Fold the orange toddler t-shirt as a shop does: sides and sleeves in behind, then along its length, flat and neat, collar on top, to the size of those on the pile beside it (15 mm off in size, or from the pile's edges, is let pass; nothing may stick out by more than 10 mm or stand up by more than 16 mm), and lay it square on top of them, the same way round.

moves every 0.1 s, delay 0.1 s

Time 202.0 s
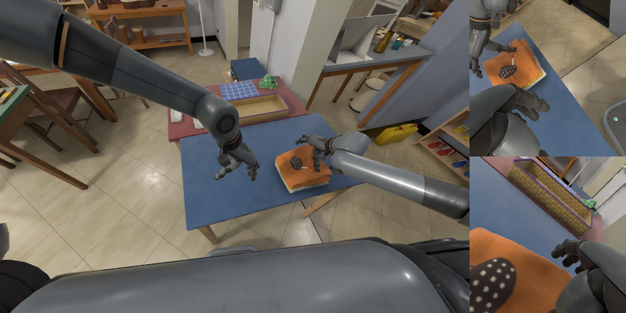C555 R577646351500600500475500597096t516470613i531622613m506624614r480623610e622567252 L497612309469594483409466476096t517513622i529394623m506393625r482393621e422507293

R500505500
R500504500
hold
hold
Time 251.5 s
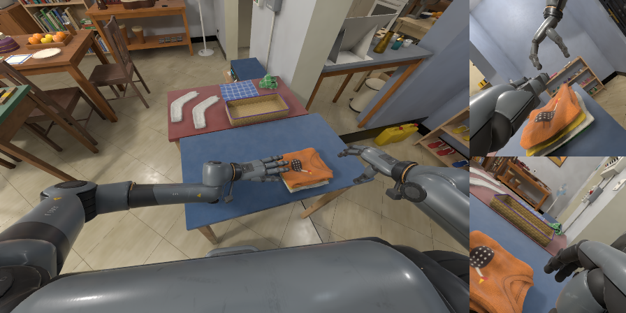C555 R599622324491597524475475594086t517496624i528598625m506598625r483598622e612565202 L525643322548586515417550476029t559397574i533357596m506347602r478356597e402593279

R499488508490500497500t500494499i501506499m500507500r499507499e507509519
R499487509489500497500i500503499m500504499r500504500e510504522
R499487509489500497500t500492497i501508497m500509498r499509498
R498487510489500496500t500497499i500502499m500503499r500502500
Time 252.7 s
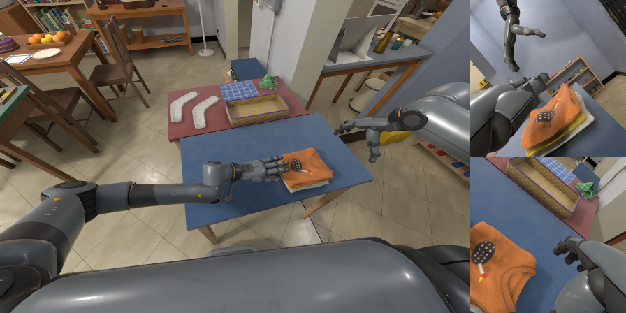C555 R597607334505597477476524594096t519481617i532628608m506629609r480628606e624554234 L525644322548586515417550476029t559397574i533357596m506347602r478356597e402593279

R499494504495500498500
R499495503497500499500t499486490r500501499
R500497502498500500500
hold
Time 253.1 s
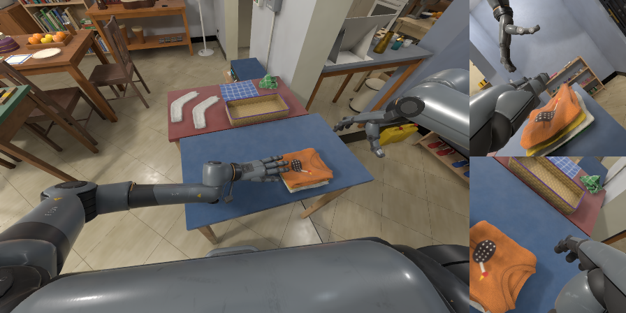C555 R597605335507595470476531592096t517464607i532629607m506631607r480630604e624548241 L525644322548586515417550476029t559397574i533357596m506347602r478356597e402593279

R500499501t500499499
hold
hold
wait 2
Le500504496
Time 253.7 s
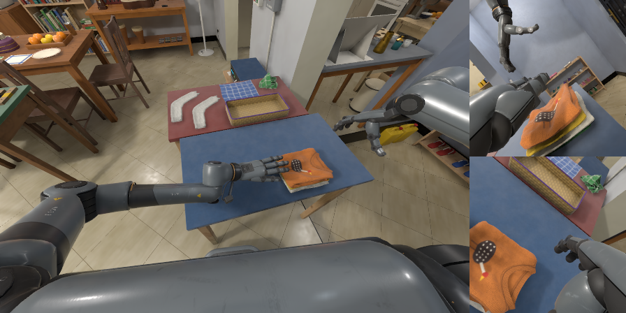C555 R597604336507595470476531592096t517463606i532629607m506631607r480631604e624548241 L525644322548586515417550476029t559397574i533357596m506347602r478356597e402593279

Le500508493
Le500509492
L500499500e501510491
Le501511489
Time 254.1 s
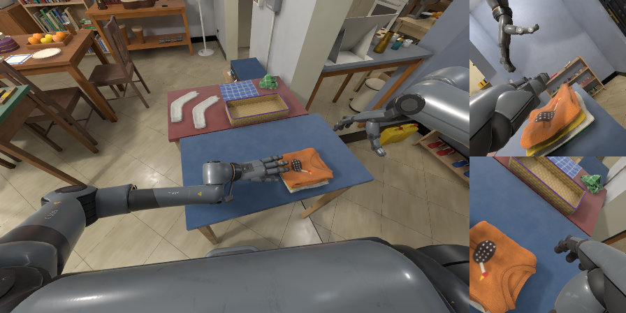C555 R597604336507595470476531592096t517463606i532629607m506631607r480631604e624548241 L525643322548586515417550476029t559397574i533357596m506347602r478356597e402597276

Le502513488
Re500496500 L501500500e503511490
Le503506495
L503500501
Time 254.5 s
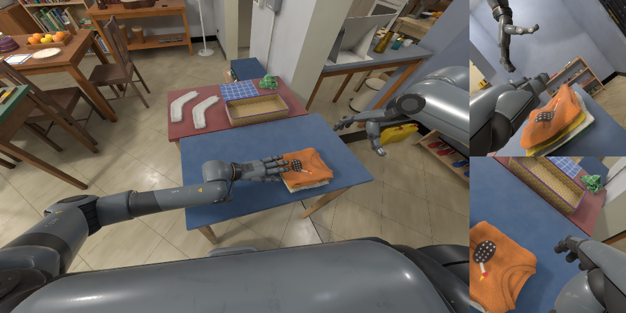C555 R597604336507595470476531592096t517463606i532629607m506631607r480631604e624547241 L525643322548586514417550476029t559397574i533357596m506347602r478356597e403600273

L505501502
L508501502
L510501502501500500500
L512501504
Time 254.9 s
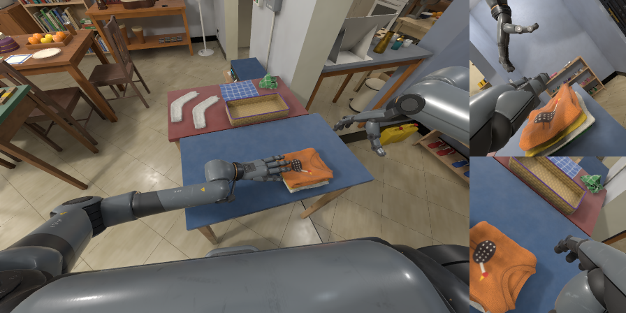C555 R597604336507595470476531592096t517463606i532629607m506631607r480631604e624547241 L527644322548587514417550476029t559397574i533357596m506347602r478356597e405602273

L514502504501500500500
L516502504501501500500
L519503505502501500500
L521503506
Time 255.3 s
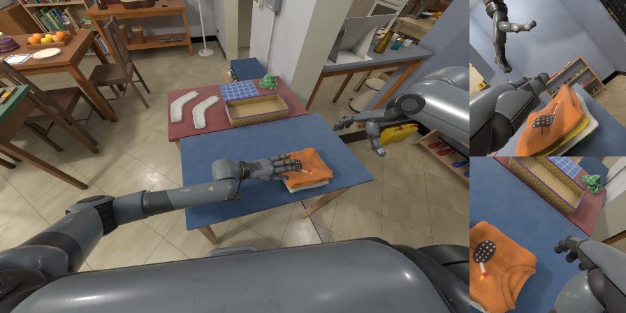C555 R597604336507595470476531592096t517463606i532629607m506631607r480631604e624547241 L533645324548586515417550477029t559397574i533357596m506347602r478356597e410604275

L522503506501500500500
R500500499 L523503506502500500500
L524504506
L524504506502501500500
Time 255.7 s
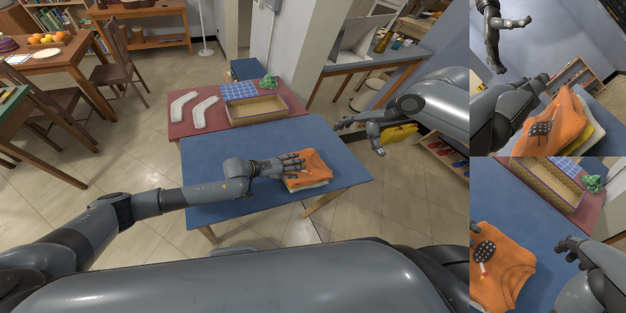C555 R597604336507595470476531592096t517463606i532629607m506631607r480631604e624547241 L543646327548586517416551479029t559397574i533357596m506347602r478356597e420606277

L524504506
L525504507501500500500
L528504507502500500500
L530504507
